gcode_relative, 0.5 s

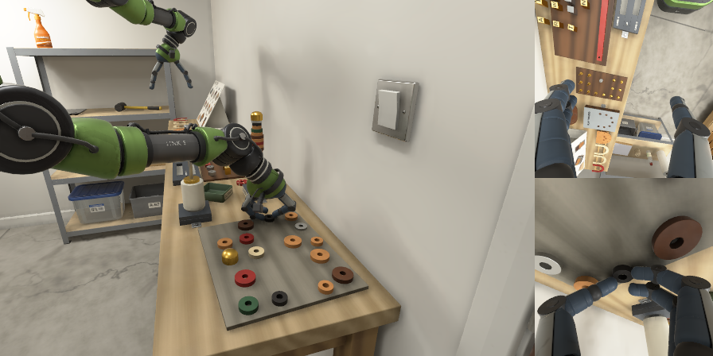R 659 19 14, 21 31 -93, -84 55 0, 14, tips 0 -16 129, 12 18 131, -12 12 130. L 534 707 297, 0 0 -100, -100 0 0, 126, tips 0 75 145, 12 -74 147, -12 -74 147. Base. Camera 385 -601 383, 37 86 -36, 92 -40 0

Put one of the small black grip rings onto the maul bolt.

T1 G91 G1 X-2.8 Y2.1 Z20.9 A0.4 B-0.1 C0.5 S0.0
T1 M100 (thumb) 0.0 1.9 -0.4
T1 M100 (index) 0.0 -1.2 -0.9
T1 M100 (middle) 0.0 -0.4 0.2
